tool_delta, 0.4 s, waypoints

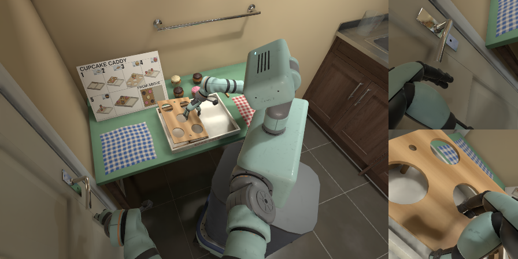R 5 858 766, 3 100 -2, -93 2 -37, 46, tips 14 8 104, 18 69 105, 3 64 104. L -230 703 180, 0 100 0, 91 0 -41, 81, tips 13 10 103, 18 -89 104, 3 -90 105. Base. Camera 1717, 1 78 62, 100 -2 0

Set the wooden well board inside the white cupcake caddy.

R500500500511503503485t503532492i499480497m500495499 L500500500 B500500500
